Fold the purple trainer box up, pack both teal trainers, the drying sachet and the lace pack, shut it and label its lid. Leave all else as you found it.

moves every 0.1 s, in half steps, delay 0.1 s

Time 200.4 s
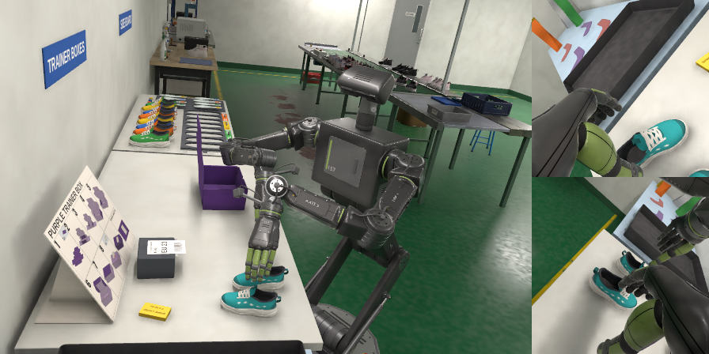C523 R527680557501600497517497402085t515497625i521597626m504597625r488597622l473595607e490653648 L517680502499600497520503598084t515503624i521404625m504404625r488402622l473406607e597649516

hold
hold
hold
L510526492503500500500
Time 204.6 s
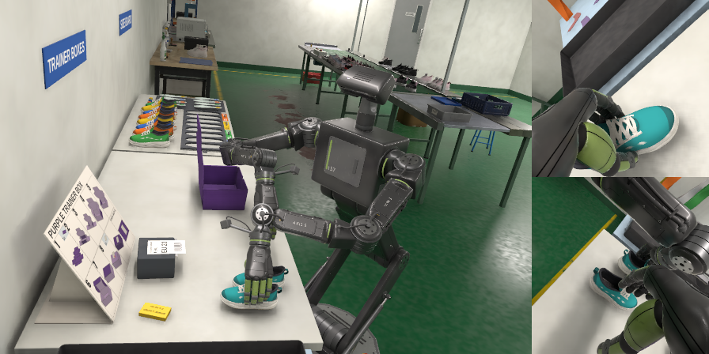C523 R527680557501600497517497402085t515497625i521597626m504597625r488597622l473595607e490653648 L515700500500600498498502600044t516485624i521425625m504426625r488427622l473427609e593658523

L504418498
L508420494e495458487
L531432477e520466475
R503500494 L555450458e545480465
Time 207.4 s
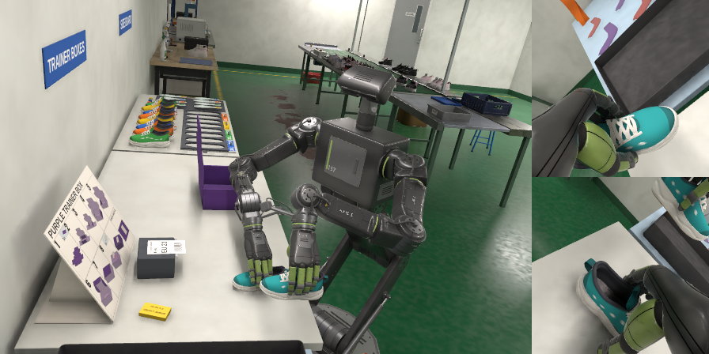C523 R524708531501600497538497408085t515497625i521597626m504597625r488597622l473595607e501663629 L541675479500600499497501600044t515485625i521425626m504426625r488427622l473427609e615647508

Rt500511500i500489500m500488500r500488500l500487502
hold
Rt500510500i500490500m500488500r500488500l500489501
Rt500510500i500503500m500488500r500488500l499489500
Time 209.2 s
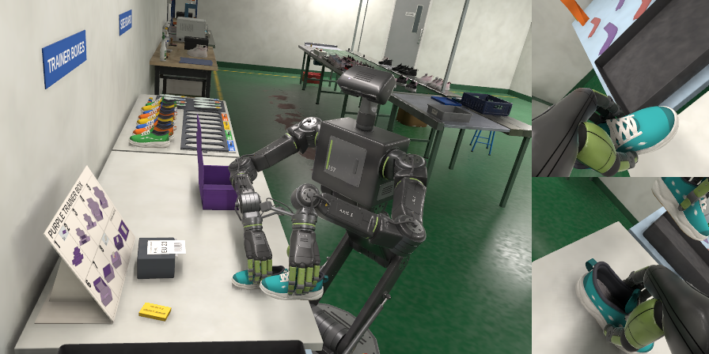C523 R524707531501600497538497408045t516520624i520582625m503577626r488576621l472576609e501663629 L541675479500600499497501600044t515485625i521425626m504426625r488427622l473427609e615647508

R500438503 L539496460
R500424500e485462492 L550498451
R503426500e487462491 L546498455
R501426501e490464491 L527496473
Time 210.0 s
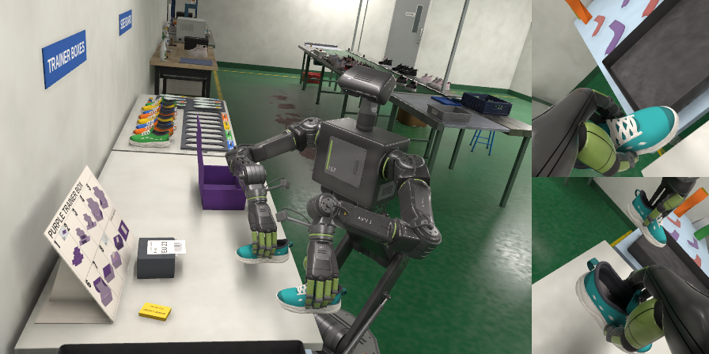C523 R525682532501600497538497408045t517520624i520582625m503577626r488576621l472576609e497651627 L551675468500600499498501600044t515485625i522425626m504426625r488427622l473427609e625647505

R559484554t499520495m501487496
R541498538500500500500
R513498515
hold
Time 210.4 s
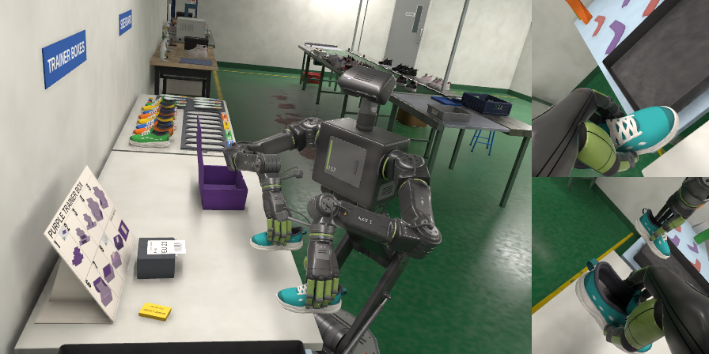C523 R535677541501600497538497408045t516520624i520582625m504577626r488576621l472576609e495651631 L551675468500600499497501600044t515485625i522425626m504426625r488426622l473427609e625647505

hold
hold
hold
R502496504 L500494506
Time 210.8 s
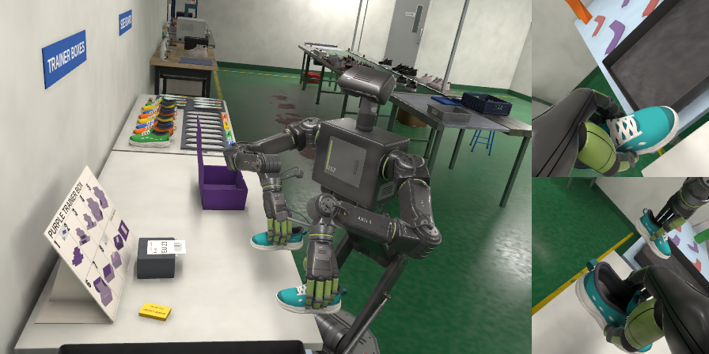C523 R535677541501600497538497408045t516519624i520582625m504577626r488576621l472576609e495651631 L551675468500600499497501600044t515485625i522425626m504426625r488426622l473427609e625647505

R502496504
hold
hold
B499498498
B495491490
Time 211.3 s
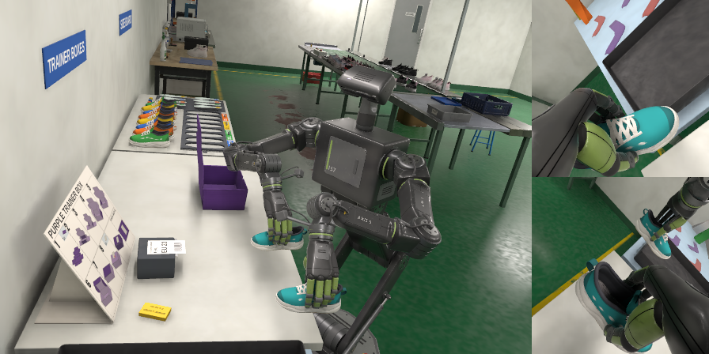C523 R535677541501600497538497408045t516519624i520582625m504577626r488576621l472576609e495651631 L551675468500600499497501600044t515485625i522425626m504426625r488426622l473427609e625647505

B489481480
B483471469
B478462461
B474455453
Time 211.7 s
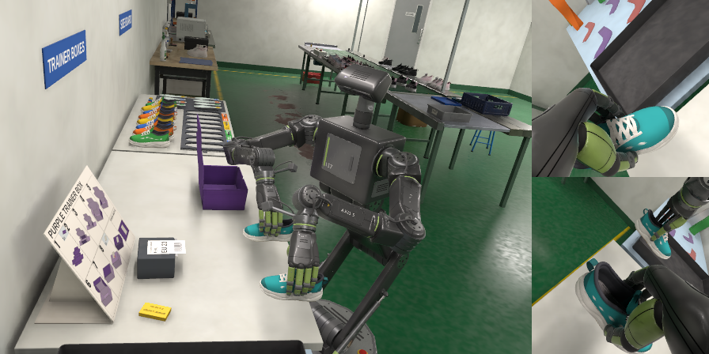C523 R527677557501600497531497405045t516519624i520582625m504577626r488576621l472576609e493651647 L537675483500600499505501600044t515485625i522425626m504426625r488426622l473427609e616646513

B470450447
B467447442
B466445440
B465444438
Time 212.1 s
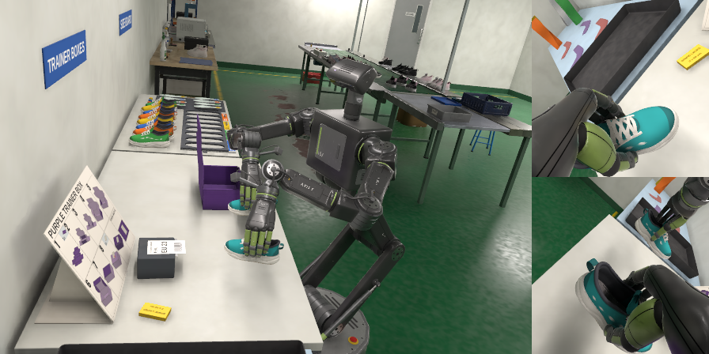C523 R514677592501600497518497402045t516519624i520582625m504577626r488576621l472576609e493651688 L514675517500600499519501598044t515485625i522425626m504426625r488426622l473427609e594647537

B466445440
B469448445
L503498499 B472453450
Ll499500500 B476460456
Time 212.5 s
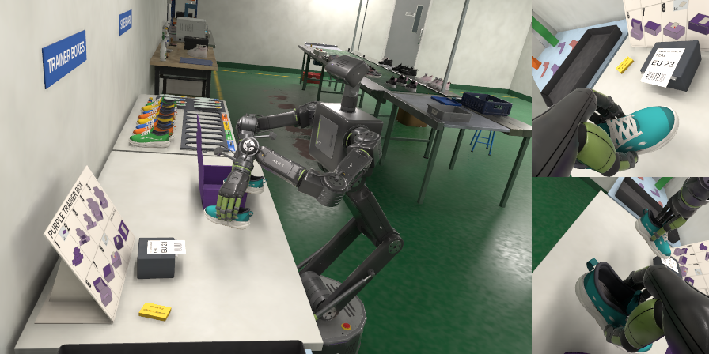C523 R505677637500600496500496400045t516519624i520582625m504577626r488576621l472576609e502651735 L491674564499600499536502593044t515485625i522425626m504426625r488426622l473427609e574647569

B481467464
R504498495 B486476474
B492486485
hold
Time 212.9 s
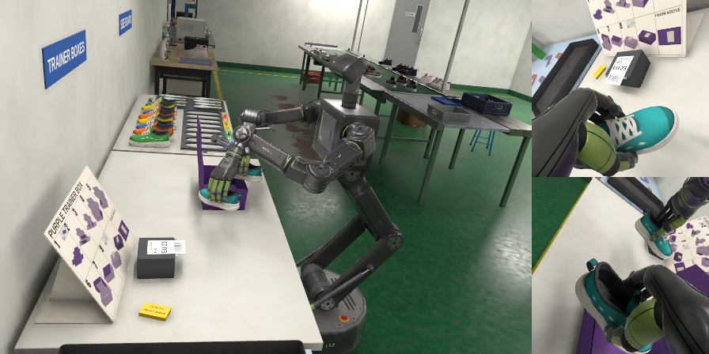C523 R503677666499600496489496401045t516519624i520582625m504577626r488576621l472576609e511651763 L481674595499600498546502589044t515485625i522425626m504426625r488426622l472427609e564647590

hold
Rt498520496i501494500m501486496
hold
hold
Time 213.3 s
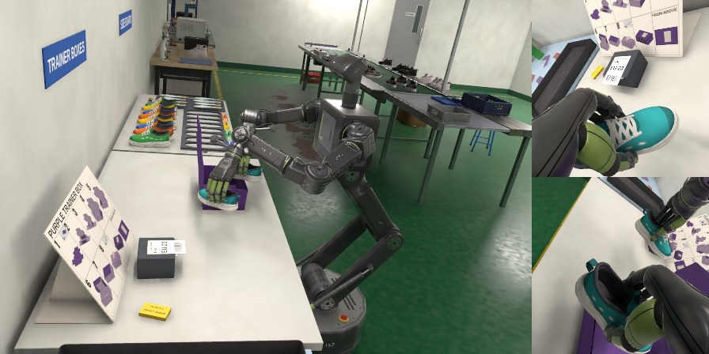C523 R503678666500600497488497401045t515519624i521581625m504577626r488576621l472576609e512651765 L480675595499600499547501588044t515485625i522425626m504426625r488426622l472427609e563647592

hold
Rt501521496i500495500 Ll501501500
hold
hold
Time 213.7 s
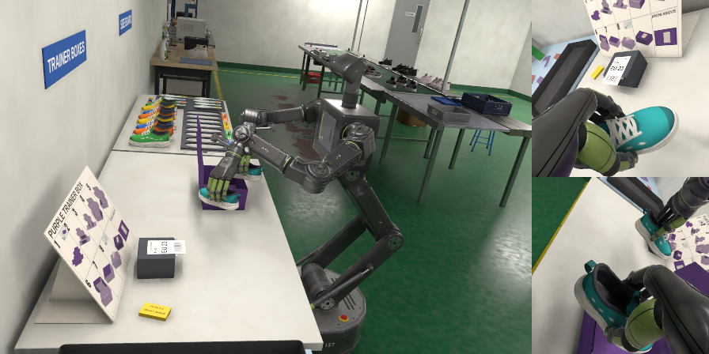C523 R503677667499600497488497401045t515519624i521581626m505577626r488576621l472576609e512651766 L481675596499600499547501588044t515485625i522425626m504426625r488426622l473427609e563647592

hold
R494498507500514500500 L513496515500516500500
R488500509500530500500 L523494526500530500500
R485500511500536500500 L526496529500536500500
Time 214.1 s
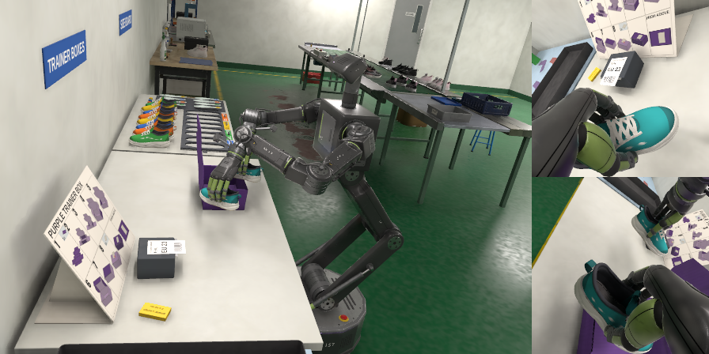C523 R502677668499600497481497402045t515519625i521581626m505577626r488576621l472576609e512651766 L482675598499600499554501584044t515485625i522425626m504426625r488426622l473427609e565647591

R485500511500536502500 L526496529500536500500
R483500511500536502500 L526496529500536500500
R483502511500536500500 L524496528500536500500
R486502509500536500500t502521495i499495499 L524496528500536500500
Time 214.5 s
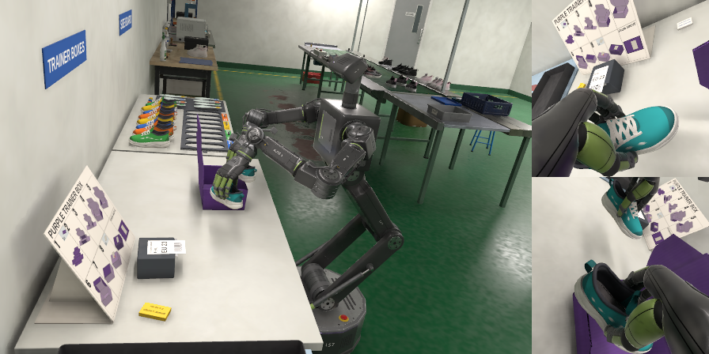C523 R498678669498600497455497411045t515519625i521581626m505577626r488576621l472576609e512651767 L488675603499600499574502567044t515485625i522425626m504426625r488426622l473427609e572648586

R486502509500536500500 L524496528502534500500
R485500511500534500500 L524496528502534500500
R485500511500534502500 L526496529500536500500
R486502509500536502500 L526496529500536500500
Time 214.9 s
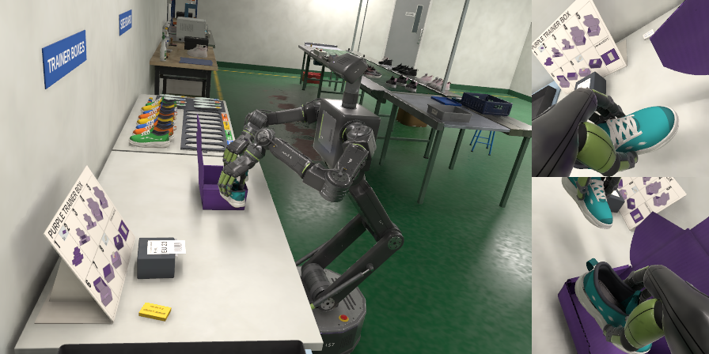C523 R494679671498600498433497426045t517519624i520582625m505577626r488575621l472576609e512652765 L492675609498600500589502545044t515485625i522425626m504426625r488426622l473427609e579648582

R486502509500536500500 L524496528500536500500
R483504511500536500500 L524496528500534500500e525490487
R483510511500534500500 L524496528500534500500
R486522509500532500500e501506486 L524496528500536498500
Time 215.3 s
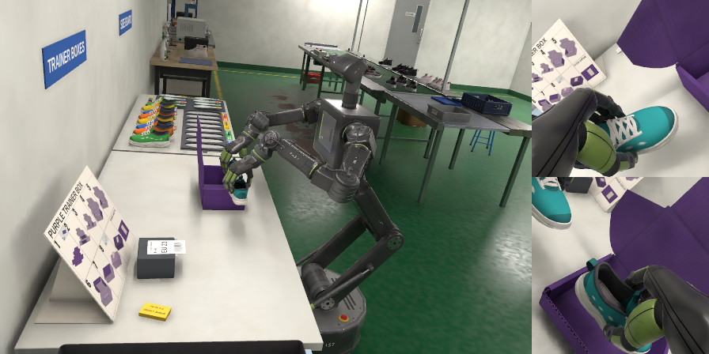C523 R491680673497600498417497445045t517519624i520582625m505577626r488575621l472576609e512653762 L497674614498600500597502523044t515485625i522425626m504426625r488426622l473427609e585647580

R488536509500528500500t499520495m500486495 L523498526500534498500
R494550507502516502500 L514496518502520500500
R499562504 L506496508
R502568502500500500500
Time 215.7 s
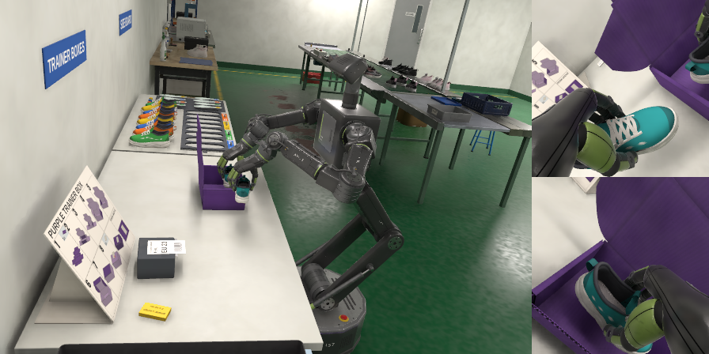C523 R488690674497600499408496462045t517519624i520581625m504576625r488575621l472576609e513657760 L501674619498600500600502500044t515485625i522425626m504426625r488426622l473427609e589646578

R502566502 L502496502500500500500t501477495l499501500
R502550502
R502536502
R503518503
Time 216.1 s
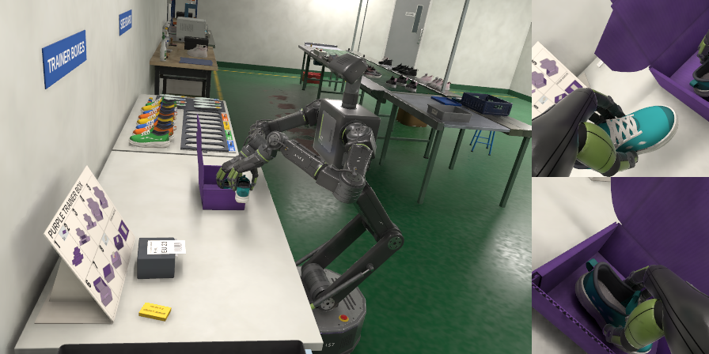C523 R488703674497600499408497462045t517519624i520581625m504576625r488575621l472576609e516664761 L501674619499600501600501500044t516485624i522425626m504426625r488427622l472428609e589646578

L502498502
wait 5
L502498502
Rt498520495i501495500m500486496
hold
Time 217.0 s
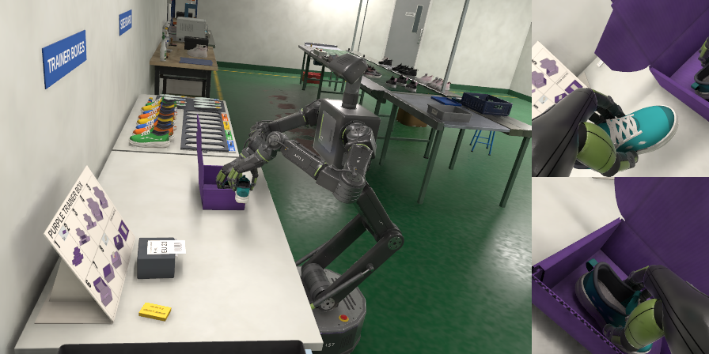C523 R488704674497600499408497462045t517519624i520581625m504576625r488575621l472576609e517665762 L501674619499600501600501500044t516485624i522425626m504426625r488427622l472428609e589646578

Lt499478496m499506499l501501500
hold
R502500502e498494500
R502504502
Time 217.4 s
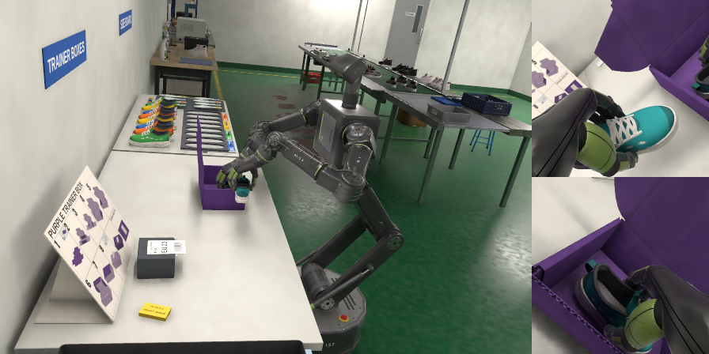C523 R488704674497600499408497462045t516519624i521581625m504576625r488575621l472576609e517665762 L501674619499600501600501500044t516485624i522425626m503426625r488427622l473428609e589646578

R500506502
R502510502 L502498502
R502508502
R502508502
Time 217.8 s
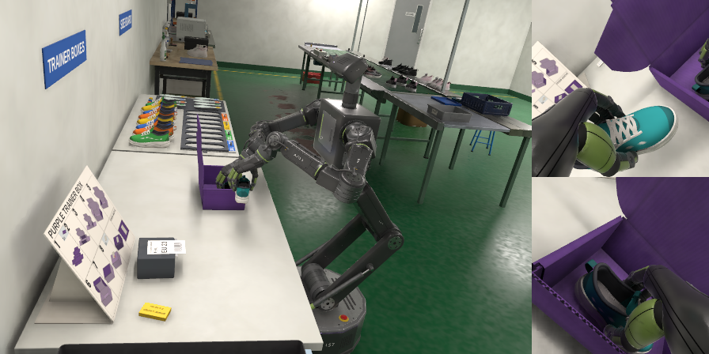C523 R488706674497600499408497462045t515519624i521581625m504576625r488575621l472576609e517665762 L501675619499600501600501500044t516485624i521425626m503426625r487427622l473428609e589645578

R502506502t500511498i500498500m500493498
R502498502t500501500i500501500m500500501r500499500
Rt500498500i500502500m500502500r500502500l500502500
Rt500496500i500504500m500504500r500505500l500505500
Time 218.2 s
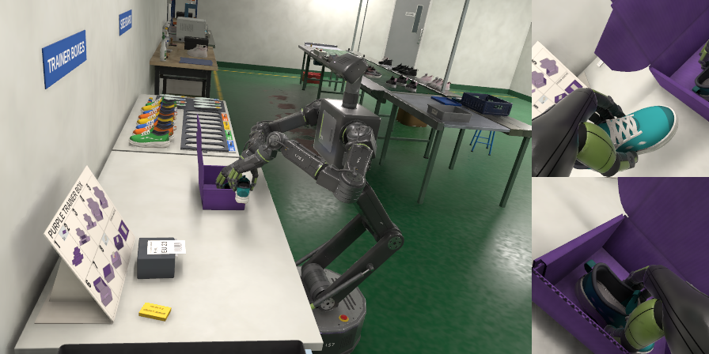C523 R488707674497600499408496462046t516518624i521582625m504577626r488575621l472576609e517665762 L501674619498600501600502500044t516485624i521425626m503426625r487427622l473428609e589645578

Rt500493500i500505500m500506499r500508500l500506500
Rt499493500i500502500r500506500l500506500
Rt499496500i500497500m500502500l500505500
Rt500499500
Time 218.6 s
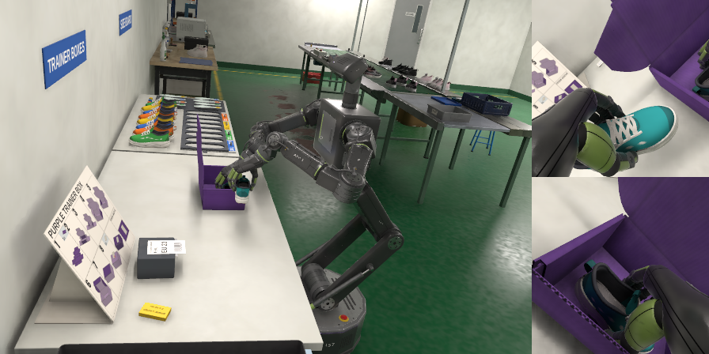C523 R488707674497600499408497462057t516512624i521586625m504582625r488582621l472581610e518665762 L501675619499600501600501500044t515485624i521425626m503426625r487427622l473428609e589645578

Rt500501500
hold
hold
R502474502
R502448502
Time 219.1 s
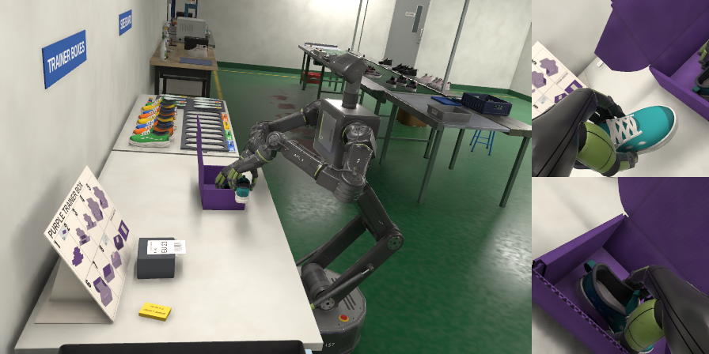C523 R488707674497600499408497462057t515511624i521583625m504583625r487583621l472586609e518665762 L501675619499600501600501500044t515485624i521425626m503426625r487427622l473428609e589645578

R502426502
R502414502
R499410512
R496416528e484458515 L498498508m501506498l499501500
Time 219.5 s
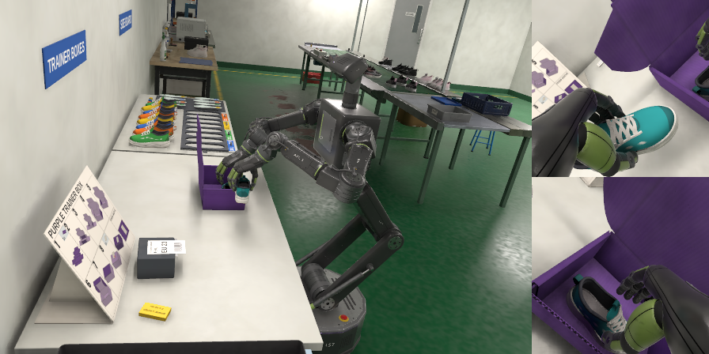C523 R488695674497600499408496462057t515511624i521583625m504583625r487583621l472586609e515660761 L501675619499600501600501500044t515485624i521425626m503426625r487427622l473428609e589645578

R489444559e491468549 L483500537500496502500
R482470588e503484579 L464502570499492506500
R481484602e512492593 L453502588499492506500
R481486602498498500500 L453500588499490506500
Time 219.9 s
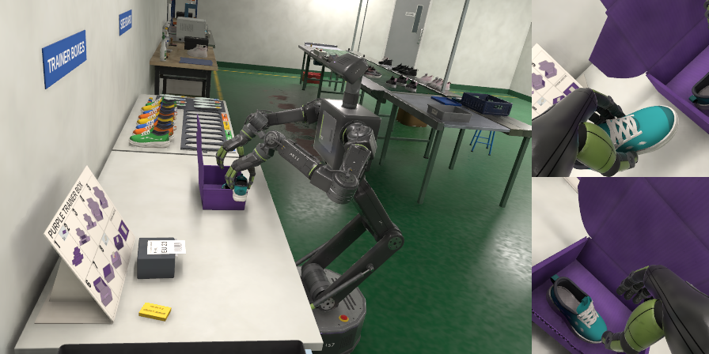C523 R486681685496600499408496462057t515511624i521583625m504583625r487583621l472586609e513653771 L497675626497600500600503503044t515485624i521425626m504427625r487427622l472428609e582648581

R482488596 L458502585498490508500
R484488597 L459502583498490508500
R484486599 L456504584501490506500
R482486598500498500500 L456504584501492506500
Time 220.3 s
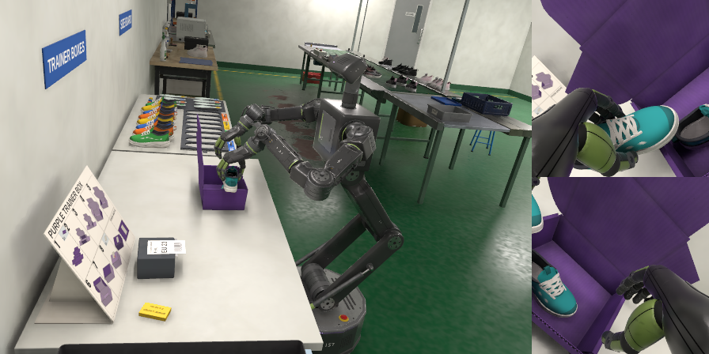C523 R482678704497600498408496461057t515511624i521583625m504583625r487583621l472586609e519652791 L488676642493600499599507509044t515485624i521425626m504427625r487427622l472428609e565653592

R480488598 L456504584498492508500
R482488598e548472577 L456502584498490508500e440500573
R482488598 L457502582498490508500
R484486591500498500500 L460502575499492506500l501502500
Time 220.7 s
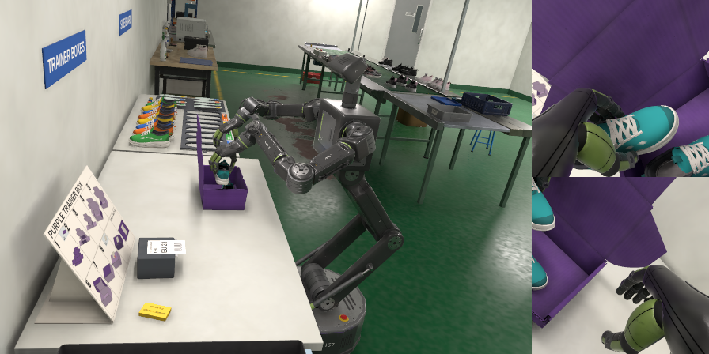C523 R477676729497600498408496460057t515511624i521583625m504583625r487583621l472586609e529647809 L477678663488599498598512517044t515485624i521425626m504427625r487427622l472428609e551655608

R491492555 L477502546501496504500
R498494516 L493498513
hold
L503498495
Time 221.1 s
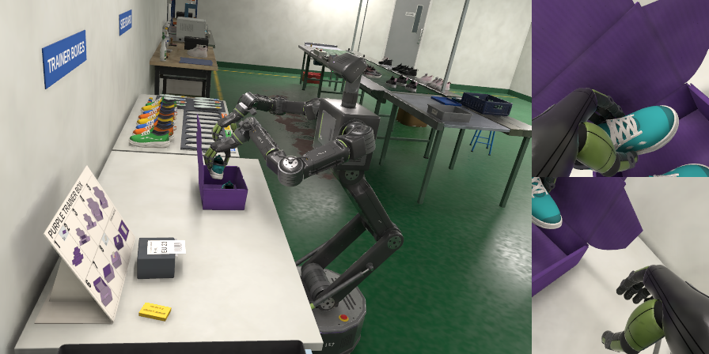C523 R475675742497600497409496459057t515511624i521583625m504583625r487583621l472586609e536644818 L471678675485599497597515521044t516485624i521425626m504427625r488427622l473428609e545655618

hold
hold
hold
R502500498
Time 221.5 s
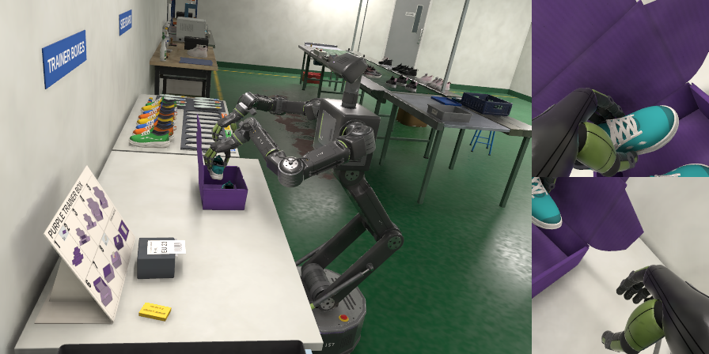C523 R475674741497600498409496459057t515511624i521583625m504583625r487583621l472586609e536644818 L471678674485599497597515521044t516485624i521425626m504427625r488427622l473428609e545655618

hold
hold
hold
hold
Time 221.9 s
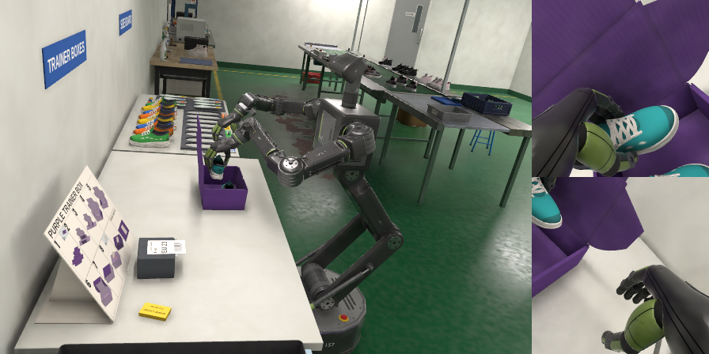C523 R474675741497600498409496459057t515511624i521583625m504583625r487583621l472586609e536644818 L471678674485599497597515521044t516485624i521425626m504427625r488427622l473428609e545655618

L502528498
L502558498
L502570498
L502564498e512526501
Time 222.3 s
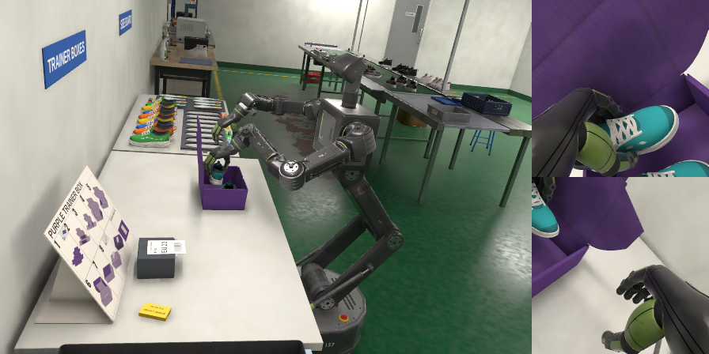C523 R474675741497600498409496459057t515511624i521583625m504583625r487583621l472586609e536644818 L471687674485599497597515521044t516485624i521425626m504427625r488427622l473428609e546658618

L504566499e512524501
L504562499
L502550498
L502536498
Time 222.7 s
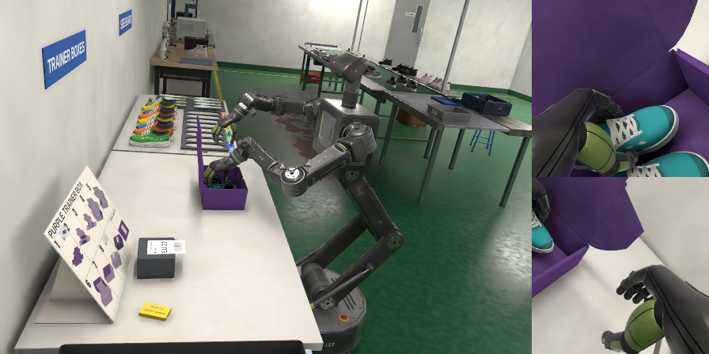C523 R474675741497600498409496459057t515511624i521583625m504583625r487583621l472586609e536644818 L471701674485599497597515521044t516485624i521425626m504427625r488427622l473428609e549664618

L504516499
hold
L502496498
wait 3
L501498496
L501496494
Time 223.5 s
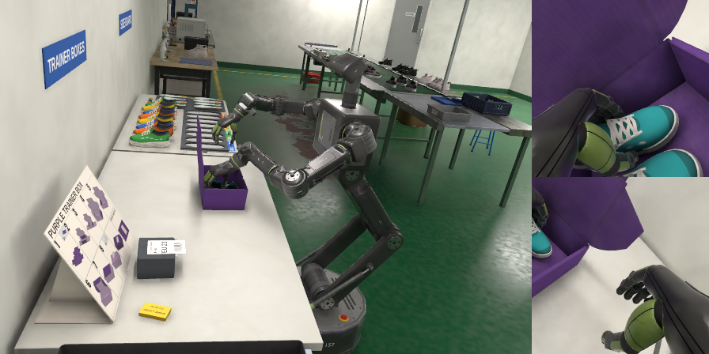C523 R474675741497600498409496459057t515511624i521583625m504583625r487583621l472586609e536644818 L471704674485599497597515521044t516485624i521425626m504427625r488427622l473428609e551667619

hold
hold
Lt498478496l500501500
hold
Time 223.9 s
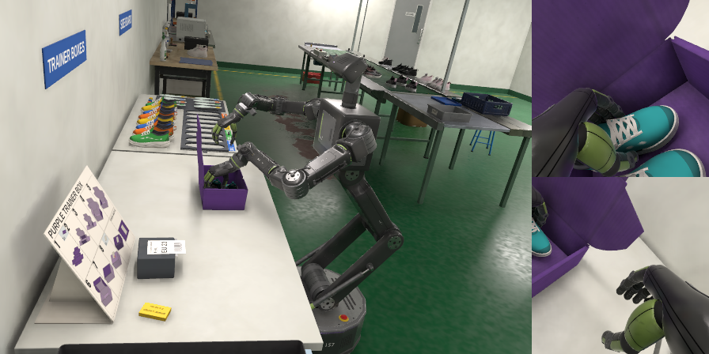C523 R474675741497600498409496459057t515511624i521583625m504583625r487583621l472586609e536644817 L471704673485599497597515521044t515485624i521425626m504427625r488427622l473428609e551667618

L502500498
L502504498
L502508498
L504508501
